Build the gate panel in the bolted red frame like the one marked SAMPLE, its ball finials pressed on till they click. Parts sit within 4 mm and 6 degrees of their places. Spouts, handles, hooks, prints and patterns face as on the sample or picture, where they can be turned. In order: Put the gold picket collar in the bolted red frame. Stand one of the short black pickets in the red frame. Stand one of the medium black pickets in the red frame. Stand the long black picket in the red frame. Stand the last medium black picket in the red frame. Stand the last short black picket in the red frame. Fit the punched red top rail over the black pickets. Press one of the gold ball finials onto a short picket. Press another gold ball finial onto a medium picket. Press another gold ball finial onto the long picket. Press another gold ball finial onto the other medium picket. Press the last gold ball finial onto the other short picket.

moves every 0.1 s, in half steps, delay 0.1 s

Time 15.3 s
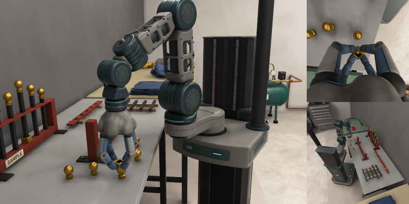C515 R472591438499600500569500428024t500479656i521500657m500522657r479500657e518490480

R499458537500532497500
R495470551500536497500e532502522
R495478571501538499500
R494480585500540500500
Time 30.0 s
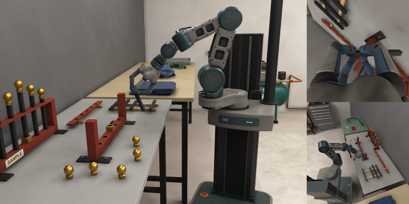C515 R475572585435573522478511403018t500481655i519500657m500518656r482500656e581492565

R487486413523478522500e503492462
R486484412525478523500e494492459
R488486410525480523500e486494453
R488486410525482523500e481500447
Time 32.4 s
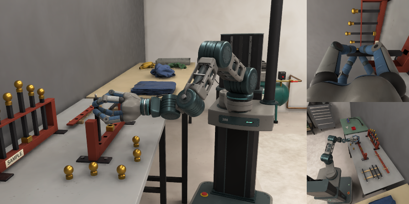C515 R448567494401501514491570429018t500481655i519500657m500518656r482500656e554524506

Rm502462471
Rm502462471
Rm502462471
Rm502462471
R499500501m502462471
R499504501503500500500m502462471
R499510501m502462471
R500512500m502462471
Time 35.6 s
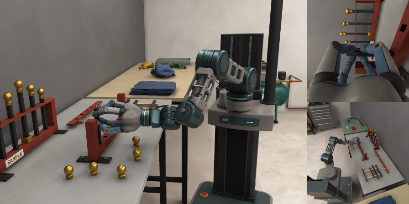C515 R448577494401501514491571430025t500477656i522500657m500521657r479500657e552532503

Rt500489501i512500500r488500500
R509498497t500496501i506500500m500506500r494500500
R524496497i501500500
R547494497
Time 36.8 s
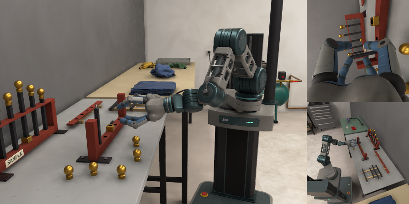C515 R471577509404522518497557418053t500464657i536500657m500536657r464500657e569512513

R513500584473516474500
R511500588474516475500
R512500590474518475500
R514502591473520476500
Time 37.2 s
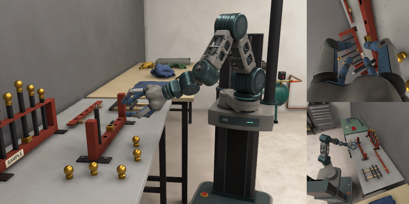C515 R474577527412543522496541409053t500464657i536500657m500536657r464500657e573499529

R512502592474520478500
R512502592475520477500
R514502591475520477500
R515502593475522477500
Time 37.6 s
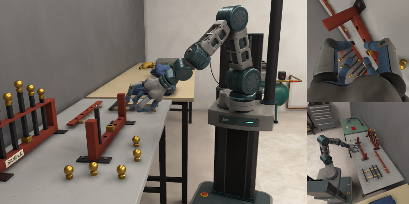C515 R477578544422558524489526404053t500464657i536500657m500536657r464500657e578492543

R515502593477522478500
R514502591477522478500
R514502591477524478500
R515502593477524478500
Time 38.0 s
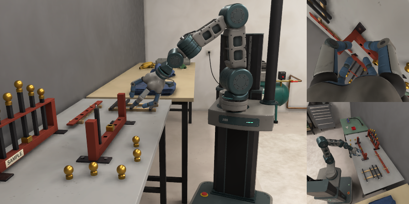C515 R481579563437574523477511403053t500464657i536500657m500536657r464500657e581490551

R517502591478524477500
R517502591480526478500
R515502593480526478500
R515502593480526478500
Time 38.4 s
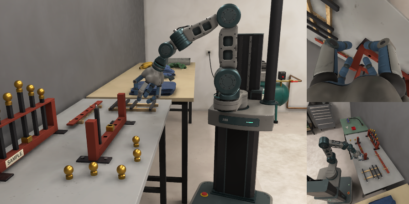C515 R485580585456588519459499409053t500464657i536500657m500536657r464500657e576490555

R515500590481526477500
R515500590482528478500
R514500588482528478500
R515500593482528478500
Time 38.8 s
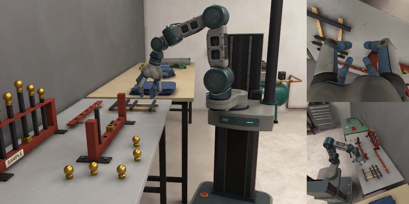C515 R489580604474596513442495419053t500464657i536500657m500536657r464500657e564490563

R515500598484528477500
R516502605485526478500
R517506610488522481500
R519514611492516486500
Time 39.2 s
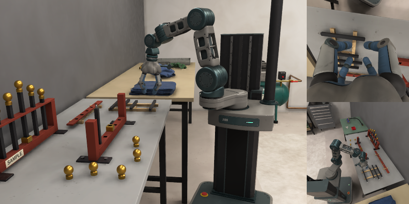C515 R493580624492600505426497433053t500464657i536500657m500536657r464500657e551492577

R518524607495512491500e458528575
R515540590e467528567
R513556564500502497500e474522554
R506556538
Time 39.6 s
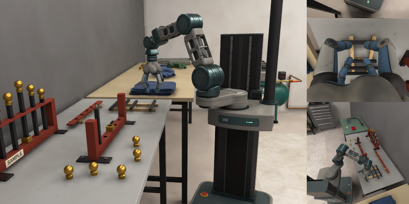C515 R497586646500600499420499440053t500464657i536500657m500536657r464500657e541497594

R501548518
R501530504501500501500
hold
hold
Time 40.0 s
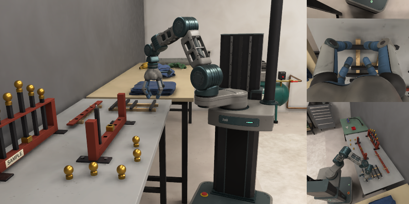C515 R498595651500600500420500440053t500464657i536500657m500536657r464500657e538500600

hold
R500500500
hold
hold
R500514500t500505500i496500500m500496500r504500500
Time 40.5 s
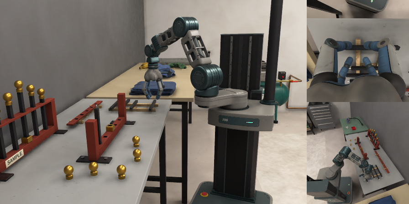C515 R498596651500600500420500440053t500464657i536500657m500536657r464500657e538500600

R499528499
R500536497t500505500i496500500r504500500
R501534499t500505500i496500500m500496500r504500500
R501526499t500505500i496500500r504500500
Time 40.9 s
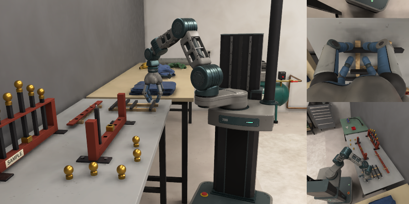C515 R498600651500600500420500440044t500469657i532500657m500533657r468500657e537501601

R500518500t500505500i496500500m500497500r504500500
Rt500505500i496500500m500496500r504500500
Rt500505500i496500500r504500500
Rt500505500i496500500m500496500r504500500
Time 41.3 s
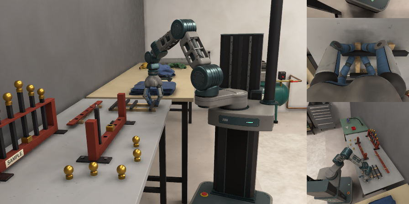C515 R498605651500600500420500440033t500476657i527500657m500528657r473500657e536502602

Rt500505500i496500501m500496501r504500501
Rt500499500i496500501r504500501
Rt500498500i495500500m500496500r499500500
Ri494500500m500495500r499500500
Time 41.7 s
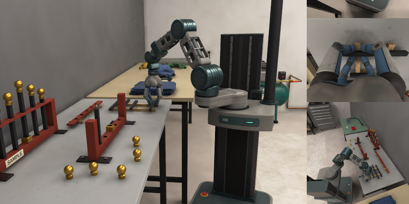C515 R498605651500600500420500440026t500479658i522500658m500524658r477500658e536502602

Ri497500500m500495500
Rt500506497i491500496m500492496r510500496
Rt500517491i475500485m500476486r527500486
R500496500t500526485i462500473m500463474r538500475
R500476500t500526484i460500469m500461471r539500472
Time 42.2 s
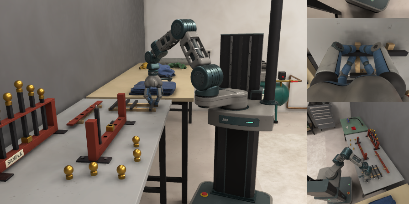C515 R498605651500600500420500440020t500481656i519500657m500520657r480500657e536502602

R499452499r537500473
R496428487501498501500t500524485i461500470
R495414472501496504500
R489418444505488512500
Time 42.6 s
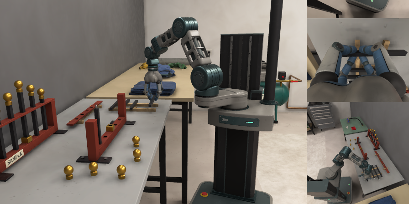C515 R497596650500600501420500440018t500482655i518500657m500519656r481500656e538500599

R487432427511480517500
R484452419513474520500
R484466424515474522500
R485476432515474522500
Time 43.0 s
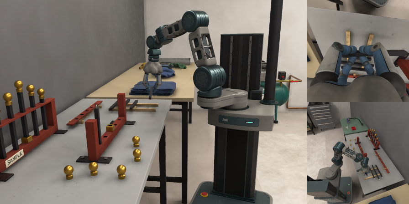C515 R495583639490599506427497432018t500482655i518500657m500519656r481500656e549493582

R487480430515472522500
R487482430515472522500
R485484429516472520500
R484486427518474522500
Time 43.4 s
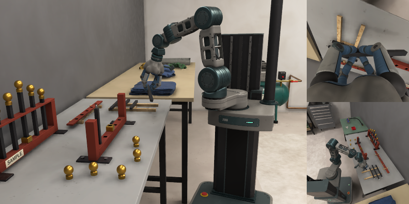C515 R491578624473595514443496418018t500482655i518500657m500519656r481500656e561491568

R484486424518474522500
R486486426519474520500
R484486427519476520500
R483484426520476522500
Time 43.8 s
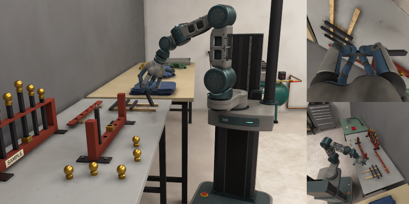C515 R487575607453586520462501407018t500482655i518500657m500519656r481500656e573490557

R481484424522476521500i461501470m501462472r537501473
R484484424522476521500i461501470m501462472r537501473
R481484424522478521500i461501470m501462472r537501473
R483484426523478522500i461501470m502462472r537501473
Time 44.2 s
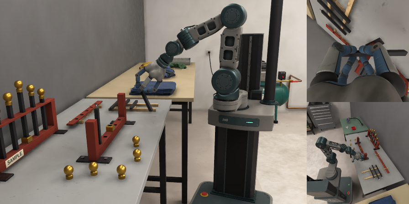C515 R483572591436574523478512403018t500482655i518500657m500519656r481500656e584490552

R481484424523478522500i461501470m502462472r537501473
R481486424523480522500i461501470m502462472r537501473
R481486424523482522500i461501470m502462472r537501473e500500489
R481484424526482522500i461501470m502462472r537501473e492504483
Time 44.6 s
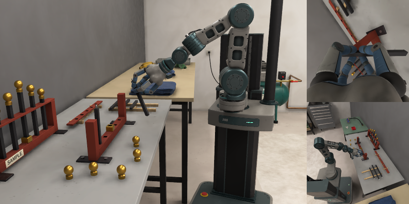C515 R478568575422558524490526404018t500482655i518500657m500519656r481500656e588490551

R487484425526482522500i461501470m502462472r537501473e486508483
R480482426525482523500i461501470m502462472r537501473e477512478
R480484426525484523500i461501470m502462472r537501473e471516469
R486482423527486524500i461501470m502462472r537501473
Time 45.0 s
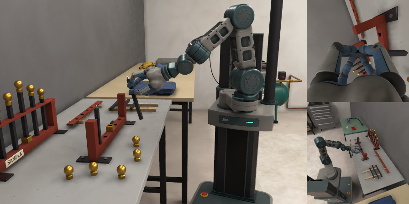C515 R474565559411540522497543410018t500482655i518500657m500519656r481500656e585492547

R486482423529486525500i461501470m502462472r537501473
R480482417527486526500i461501470m502462472r537502473
R479480410526488525500t501523486i461502470m502462472r537502473
R477480402525490523500t501523486i461502470m502462472r537502473
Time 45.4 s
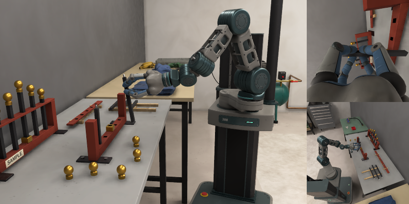C515 R470560543404519519496560420018t500482655i518500657m500519656r481500656e578497537

R471482399519492520500t501523486i461502470m502462472r537502473
R462492401512496513500t501523486i461502469m502462471r537502473
R454500412507498507500t501523486i461502469m502462471r537502473
R446516436t501523486i461502469m503462471r537502473
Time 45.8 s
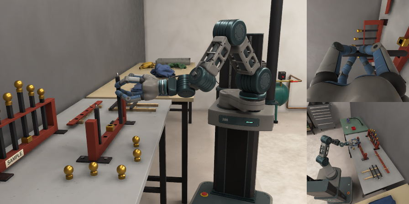C515 R464557521401503515492570429018t500482655i518500657m500519656r481500656e571507523

R443526460t501523486i462502470m503462472r537502473
R454528483500500500500t501523486i461502470m503462472r537502473
R466522496t501523486i461502469m503462471r537502473
R483514502t501523486i461502469m503462471r537502473
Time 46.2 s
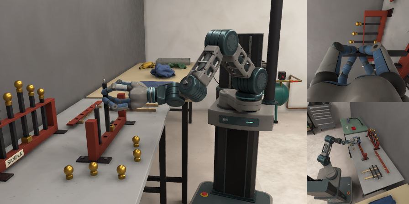C515 R453561511401502515491571430018t500482655i517500657m500519656r481500656e562515516

Rt501523486i461502470m503462471r537502473
Rt501523486i462502470m503462471r537502473
Rt501523486i461502470m503462471r537502473
R500498503t501523486i461502470m503462471r537502473
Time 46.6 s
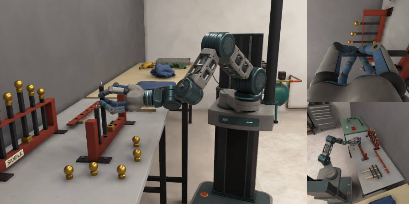C515 R451563511401501514491571430018t500482655i518500657m500519656r481500656e559517516

Rt501523486i461502470m503462471r537502473
Rt501523486i461502470m503462471r537502473
Rt501523486i461502470m503462471r537502473
Rt501523486i461502470m503462471r537502473
R500502500501500501500t501523486i461502470m503462471r537502473
R499508501t501523486i461502470m503462471r537502473
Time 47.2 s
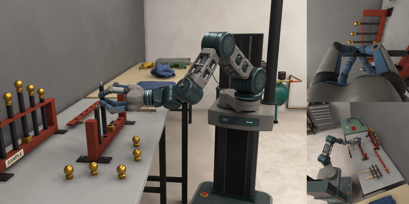C515 R451563511401502514491571430018t500482655i517500657m500519656r481500656e559517516

R499512501501500501500t501523486i461502470m503462471r537502473
R501512501t501523486i461502470m503462471r537502473
R501512501t501523486i461502470m503462471r537502473
R500512500t501523486i461502470m503462471r537502473
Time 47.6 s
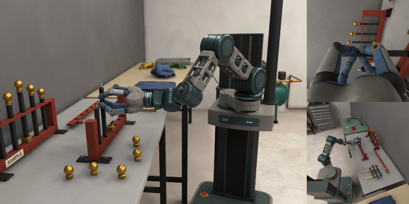C515 R451565512401501514490571431018t500482655i517500657m500519656r481500656e558519515

R500508500t501523486i461502470m503462471r537502473
Rt501523486i461502469m503463472r536502473
Rt501523487i461502470m503462472r536502474
Rt501523487i461502470m503462471r536502474
